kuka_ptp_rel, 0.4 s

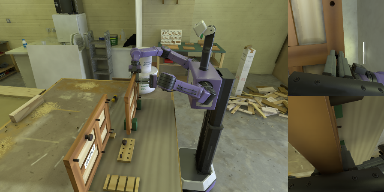R joints 112 19 82 72 95 95 114, 554 11 284, 0 38 -93, -100 0 0, 28. L joints 118 20 65 128 -39 147 133, 504 68 314, 97 24 6, 0 -26 97, 9. Torso joints 788. Base. Camera 363 1205 866, 9 -86 -51, -100 -10 0

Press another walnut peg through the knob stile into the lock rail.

R: PTP_REL {A1 -0.01, A2 -0.05, A3 -0.01, A4 -0.08, A5 0.00, A6 0.02, A7 -0.04}
R: GRIP(18.2)
L: PTP_REL {A1 -1.05, A2 0.64, A3 0.50, A4 -0.95, A5 0.11, A6 -1.76, A7 0.18}
L: GRIP(0.0)
